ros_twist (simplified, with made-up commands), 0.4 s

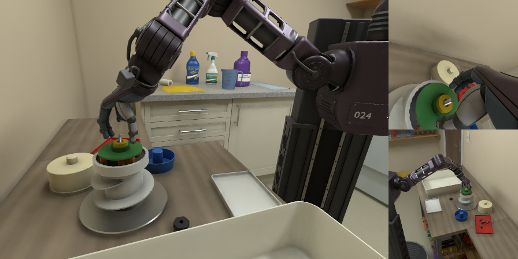R 313 -588 976, -1 0 -100, -26 -97 0, 52, tips 12 6 104, 20 71 105, 5 70 105, -8 34 53, -18 33 47. Base. Camera 680 -365 1139, -93 -16 -34, -18 98 4

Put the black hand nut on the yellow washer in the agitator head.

twist: {linear: {x: 0.016, y: 0.046, z: 0.095}, angular: {x: 0.00, y: 0.00, z: 0.32}}
gripper: {position: 0.048}
thumb: {thumb_x: -0.001, thumb_y: 0.005, thumb_z: 0.000}
index: {index_x: 0.000, index_y: -0.004, index_z: 0.000}
middle: {middle_x: 0.000, middle_y: -0.004, middle_z: 0.000}
ring: {ring_x: 0.000, ring_y: 0.000, ring_z: 0.000}
little: {little_x: 0.000, little_y: 0.000, little_z: 0.003}
cmd_vel: {linear: {x: 0.000, y: 0.000}, angular: {z: 0.000}}
